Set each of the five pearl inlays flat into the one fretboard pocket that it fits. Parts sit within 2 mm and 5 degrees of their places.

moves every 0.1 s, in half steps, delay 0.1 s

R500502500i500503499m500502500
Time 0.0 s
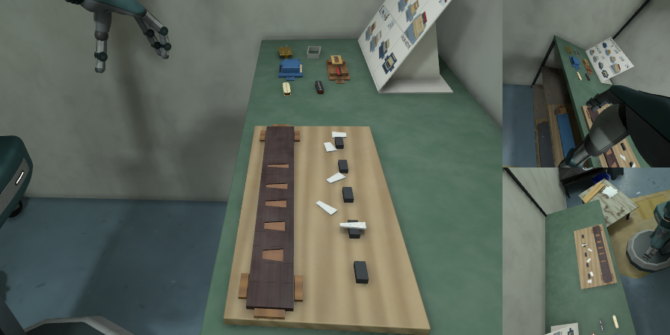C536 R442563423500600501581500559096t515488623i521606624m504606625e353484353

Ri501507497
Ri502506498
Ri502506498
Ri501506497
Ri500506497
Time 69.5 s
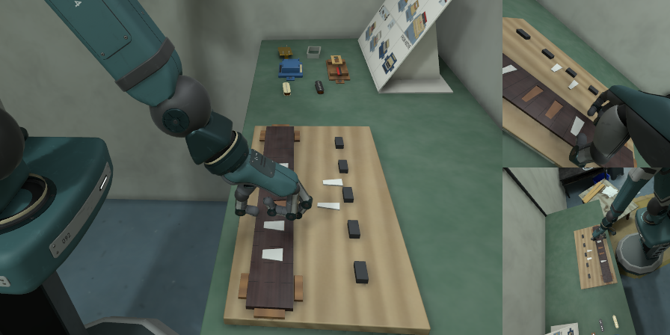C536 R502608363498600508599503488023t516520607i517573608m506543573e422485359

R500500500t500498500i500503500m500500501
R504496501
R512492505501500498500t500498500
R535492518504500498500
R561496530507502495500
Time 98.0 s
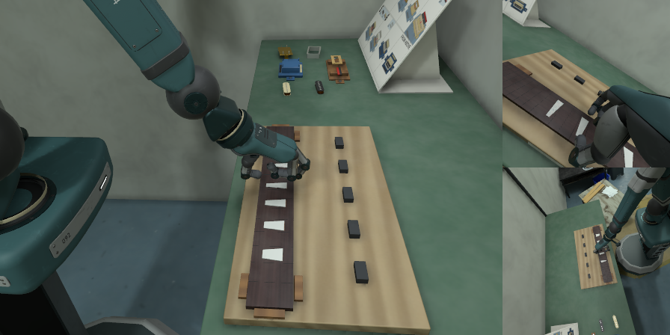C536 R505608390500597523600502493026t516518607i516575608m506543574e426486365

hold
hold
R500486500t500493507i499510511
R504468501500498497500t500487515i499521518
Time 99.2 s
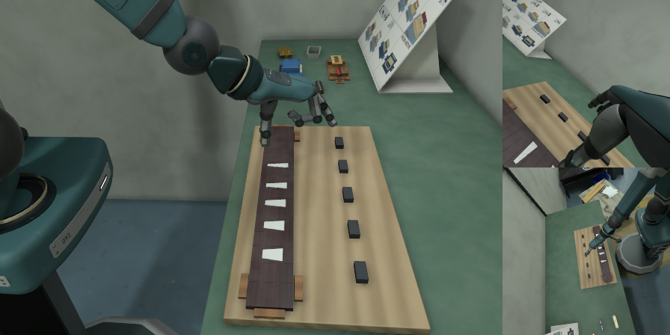C536 R518584393527595515595471513072t516488623i515605624m506543575e415483363

R532482512490488475500
R522490508495492482500
R510498504496496489500
hold
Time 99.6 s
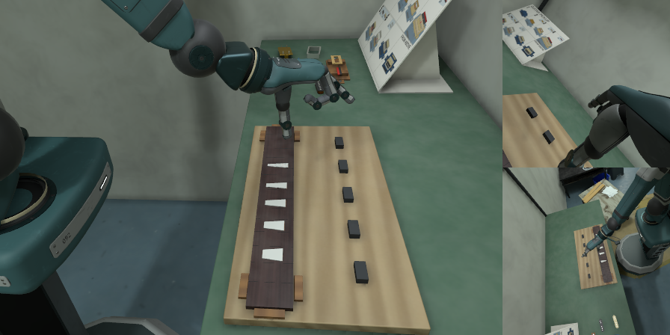C536 R524580395541590511588457522072t516488623i515606624m506543575e418484363

R500502500500500500500
hold
hold
hold
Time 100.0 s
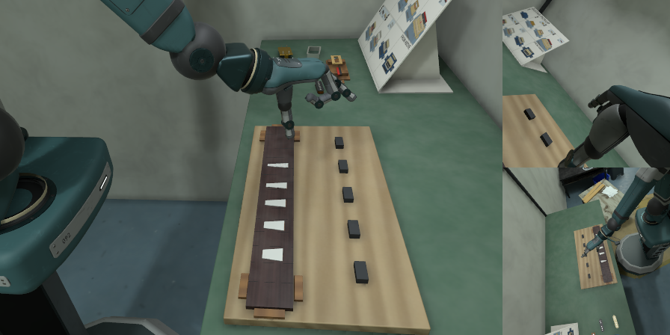C536 R524580395542590511587457523072t516488623i515606624m506543575e418484363

hold
hold
hold
hold
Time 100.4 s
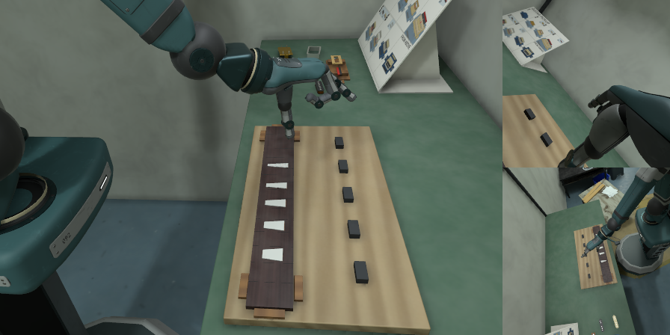C536 R524580395542590511587457523072t516488623i515606624m506543575e418484363

done
